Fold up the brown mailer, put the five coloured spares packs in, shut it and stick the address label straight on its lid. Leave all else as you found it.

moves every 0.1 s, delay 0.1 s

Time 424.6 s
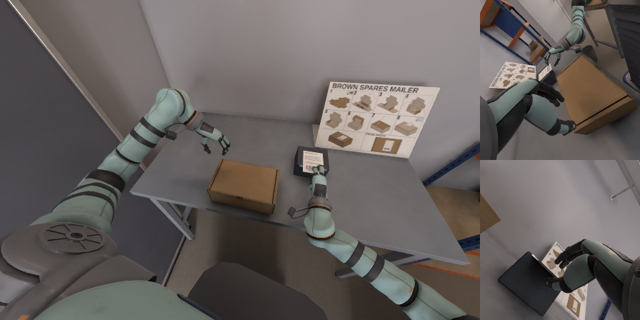C549 R563622337524553581515415551030t513518605i517560606m504561605e599609233 L475601348500600500400500508040t513487604i518434605m504434605e407587306 E522543

R504501510e498496509
R503500505e499498506
R501499501
R500498499
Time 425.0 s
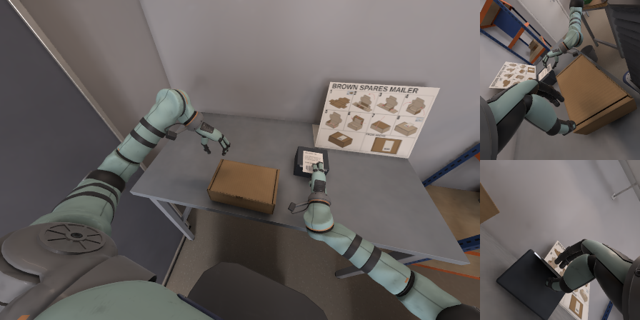C549 R565623341524553581515415551030t513518605i517560606m504561605e599608237 L475601348500600500400500508040t513487604i518434605m504434605e407587306 E522543

hold
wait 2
Rt500505500i500494500m500495500
hold
Rt500505500i500493500m500494500
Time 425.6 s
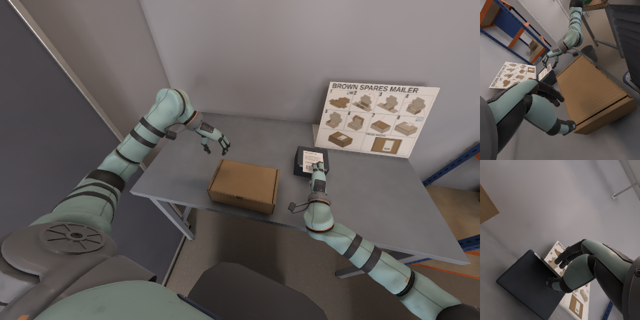C549 R565623341524553581515415551028t513519605i517559606m504560606e599608237 L475601348500600500400500508040t513487604i518434605m504434605e406587306 E522543

Rt500505500i500493500m500494500
Rt500504500i500493500m500494500
Rt500504500i500493500m500494500
Rt500505500i500493500m500494500
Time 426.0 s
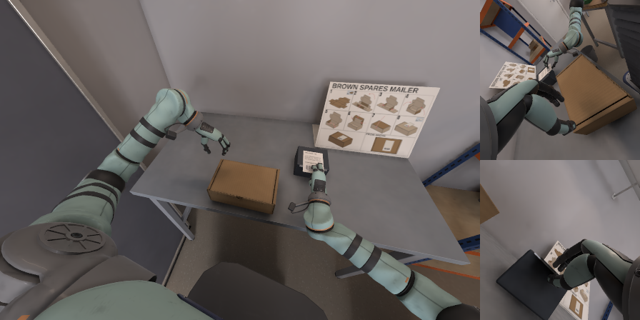C549 R565623341524553581515415551014t513525605i517550606m504552606e599608237 L475601348500600500400500508040t513487604i518434605m504434605e406587306 E522543

Rt500505500i500493500m500494500
Rt500505500i500497499m500494500
Rt500505500m500495500
Rm500499499
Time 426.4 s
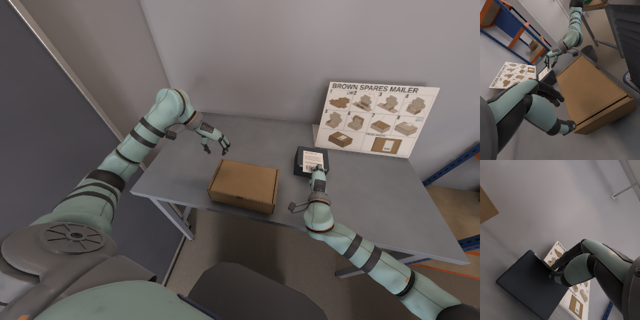C549 R565623341524553581515415551003t513530605i518545606m504546606e599608237 L475601348500600500400500508040t513487604i518434605m504434605e407587306 E522543

Rt500505498i500494498m500497498
Rt501510496i499491497m500495497
Rt501513495i499488496m500493497
hold
hold
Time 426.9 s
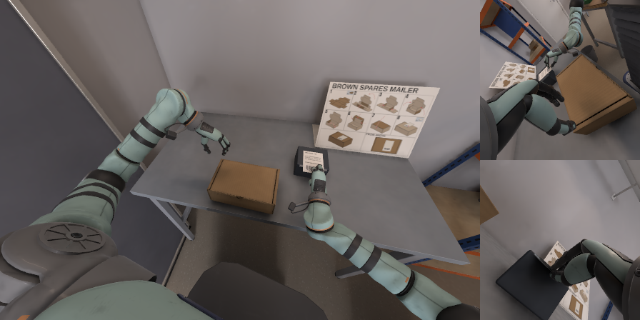C549 R565623341524553582515415551000t513532604i517544606m503546606e599608237 L475601348500600500400500508040t513487604i518434605m504434605e407587306 E522543

hold
hold
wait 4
R501498499
R501494499
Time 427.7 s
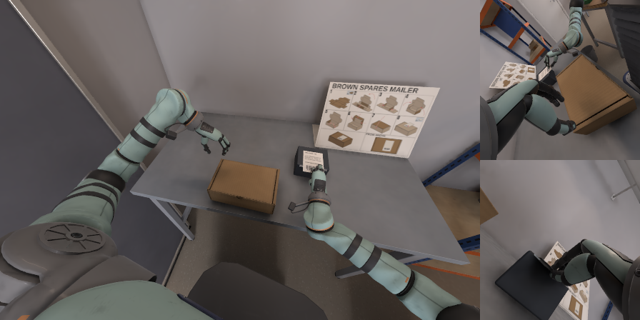C549 R565623341524552582515415550000t513533604i518543606m503545606e599608237 L475601348500600500400500508040t513487604i518434605m504434605e407587306 E522543

R500489499
R500485499
R499480495
R498474491t501512496i499490496m501495498 L500498498
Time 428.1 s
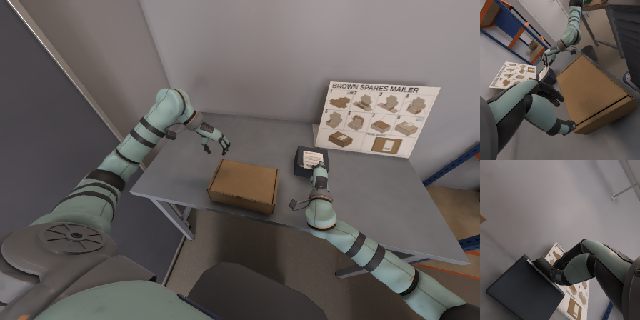C549 R564618341524553581515415551000t513534604i518542605m503543605e600607237 L475601348500600500400500508040t513487604i518434605m504434605e406587306 E522543

R497471486e508495497
R495469481e508495495
R493468479e505498495
R490467480e501500498
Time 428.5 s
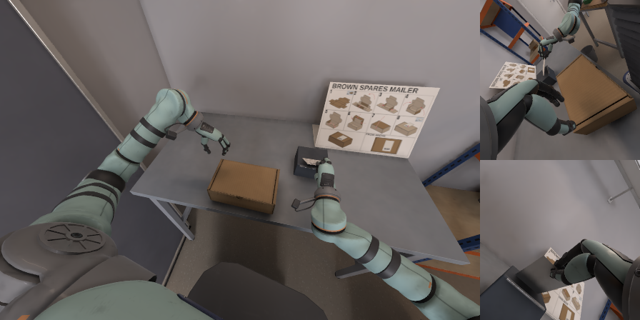C549 R562605334524553581515415551000t513534604i518542605m504543605e603605236 L475601348500600500400500508040t513487604i518434605m504434605e407588306 E522543

R483471488e492503508
R473478502e480505520
R466485515e471506529
R465491522e468503531
